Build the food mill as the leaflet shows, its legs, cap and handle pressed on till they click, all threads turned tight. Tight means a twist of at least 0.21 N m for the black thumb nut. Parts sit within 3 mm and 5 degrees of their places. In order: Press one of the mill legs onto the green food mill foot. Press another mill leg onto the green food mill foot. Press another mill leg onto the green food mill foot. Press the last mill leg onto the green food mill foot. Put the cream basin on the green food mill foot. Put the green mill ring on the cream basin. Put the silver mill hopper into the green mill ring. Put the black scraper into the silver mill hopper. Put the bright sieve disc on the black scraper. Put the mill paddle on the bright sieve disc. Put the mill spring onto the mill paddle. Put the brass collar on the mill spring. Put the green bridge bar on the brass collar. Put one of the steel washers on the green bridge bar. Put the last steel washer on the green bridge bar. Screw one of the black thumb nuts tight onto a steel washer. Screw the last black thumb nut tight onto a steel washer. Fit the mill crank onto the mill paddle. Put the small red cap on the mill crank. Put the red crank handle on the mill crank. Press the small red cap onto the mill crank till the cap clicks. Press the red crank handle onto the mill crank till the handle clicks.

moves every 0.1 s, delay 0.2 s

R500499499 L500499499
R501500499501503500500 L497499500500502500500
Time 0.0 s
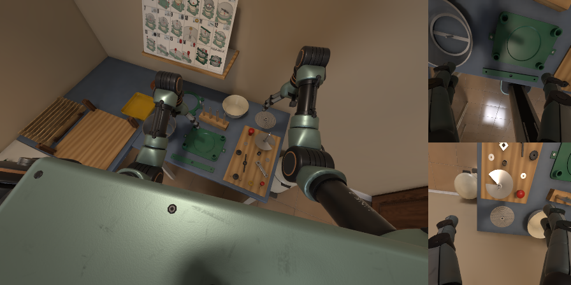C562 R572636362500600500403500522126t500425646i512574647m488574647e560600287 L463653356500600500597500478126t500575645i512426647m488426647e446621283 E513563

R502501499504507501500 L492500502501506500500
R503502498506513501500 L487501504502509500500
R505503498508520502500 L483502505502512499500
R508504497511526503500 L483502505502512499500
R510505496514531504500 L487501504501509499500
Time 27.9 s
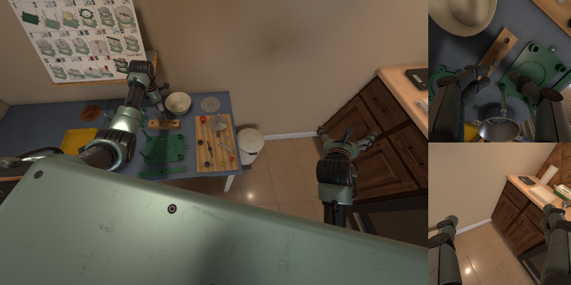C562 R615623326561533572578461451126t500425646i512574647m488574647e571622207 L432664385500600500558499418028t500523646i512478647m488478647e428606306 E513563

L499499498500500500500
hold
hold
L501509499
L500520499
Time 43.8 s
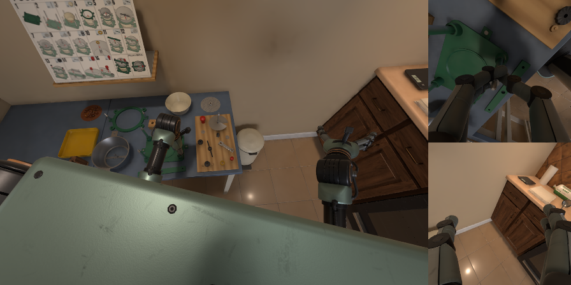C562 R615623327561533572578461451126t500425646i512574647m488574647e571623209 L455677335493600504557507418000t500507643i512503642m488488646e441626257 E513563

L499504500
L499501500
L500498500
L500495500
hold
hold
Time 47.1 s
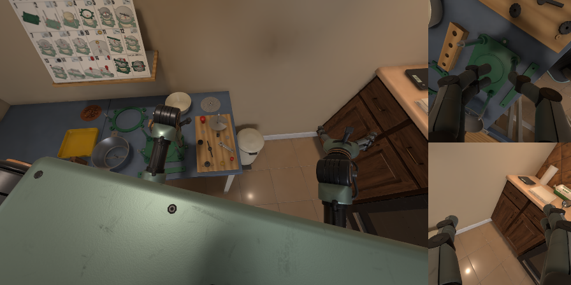C562 R615623326561533572578461451126t500425646i512574647m488574647e571623208 L456660346487595527550530419025t500522645i512479647m488479647e448626256 E513563

L502500548522507508500
L503502546520506508500
L503503543519505508500
L503504534515503507500
L502504523509502506500
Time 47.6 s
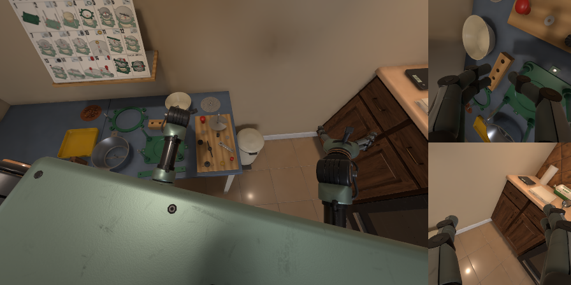C562 R615623326561533572578461451126t500425646i512574647m488574647e571623208 L457660372479576562534565432025t500522645i512479647m488479647e453625259 E513563

L501502511505501503500
L500500503502500501500
hold
hold
L499500499
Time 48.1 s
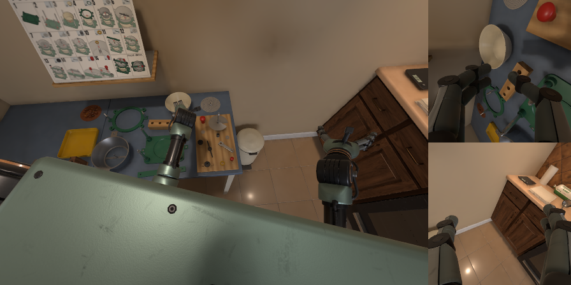C562 R615623326561533572578461451126t500425646i512574647m488574647e571623208 L458661379476569568529572437025t500522645i512479647m488479647e455625262 E513563

R500504500e500505501 L499504500e499505501
R499511500e500513501 L499512500e499512501
R499519499e499519500 L500519499e500519500
R499524499e499521499 L500524499e500521500
R500525499e499521499 L500525499e499521500
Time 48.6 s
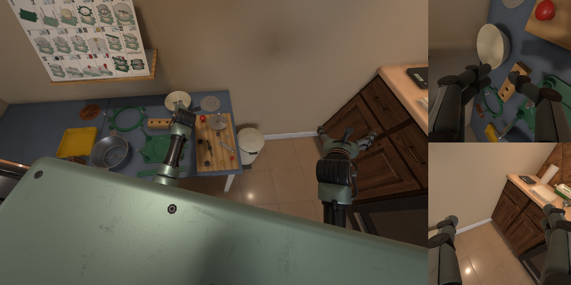C562 R615623327561533572578461451126t500425646i512574647m488574647e571623208 L458662379476569568529572437025t500522645i512479647m488479647e454625262 E513563

R500522499e499520500 L499522499e499520500
R499518499e500520500 L499518499e500520500
R499518499e500521500 L499519499e500521500
R499518499e501521500 L500518499e500521500
R500515499e502521501 L500514499e501521500
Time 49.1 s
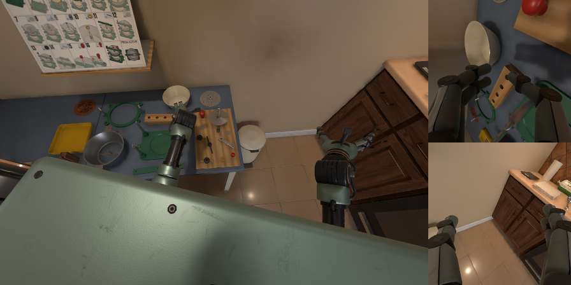C562 R615625326561533572578461451126t500425646i512574647m488574647e570623207 L458663379476569568529572437025t500522645i512479647m488479647e454625262 E513563

R500507499e502514502 L500507499e501514500
hold
hold
hold
hold
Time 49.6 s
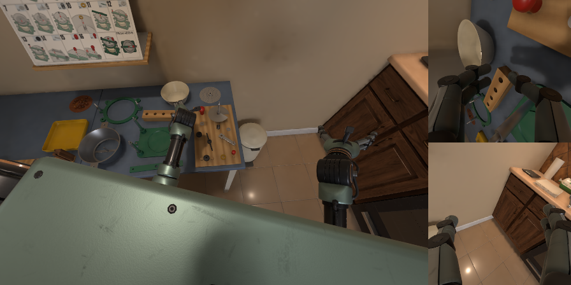C562 R615623326561533572578461451126t500425646i512574647m488574647e571623208 L458661379476569568529572437025t500522645i512479647m488479647e455625262 E513563

L497497510504499501500t500503500i500497500m500497500
L496495523507498502500t500508500i500493500m500493500
L497494532509495504500t500507500i500493500m500493500
L499494536509493506500
L500499531507493507500
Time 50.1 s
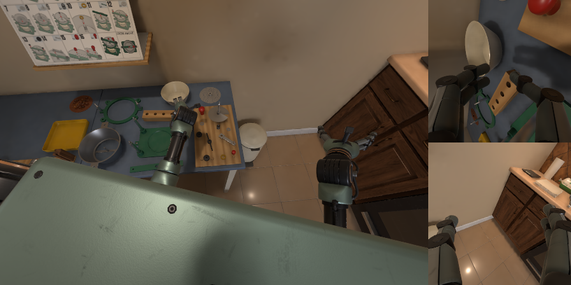C562 R615623327561533572578461451126t500425646i512574647m488574647e571623208 L457660388471562573528578445036t500527645i512475647m488475647e455624268 E513563

L500505521504495506500
L499505509502498503500
L499501501
hold
hold
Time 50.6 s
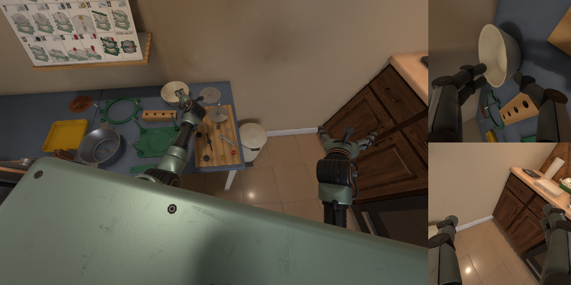C562 R615623326561533572578461451126t500425646i512574647m488574647e571623207 L456661398461554575525584453039t500529645i512472647m488472647e458621278 E513563

L499507502
L497515505
L496518507499499500500
L495517507
L496514506500500500500
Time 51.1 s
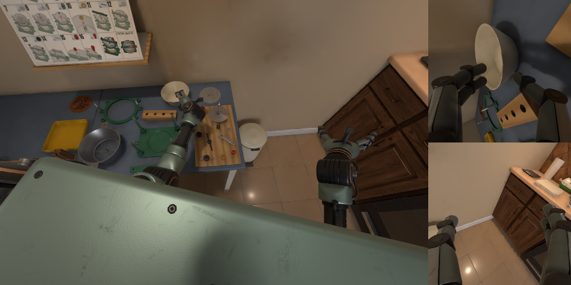C562 R615623326561533572578461451126t500425646i512574647m488574647e571623208 L456666400460554574526584452039t500529645i512472647m488472647e458620281 E513563

L496512504t500496500i500504500m500504500
L497508503t500495500i500505500m500505500
L498506502i500505500m500505500
L499503501t500495500i500505500m500505500
Lt500495500i500505500m500505500
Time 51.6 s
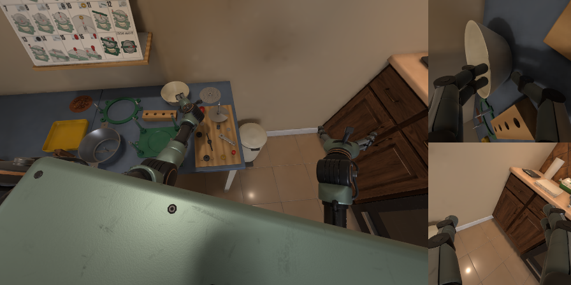C562 R615623326561533572578461451126t500425646i512574647m488574647e571623207 L454672403460554574526584452031t500525645i512476647m488476647e456618286 E513563

Li500505500m500505500
Lt500495500i500505500m500505500
Lt500495500i500505500m500505500
Li500500499m500502500
Lt500495500i500499500m500499500
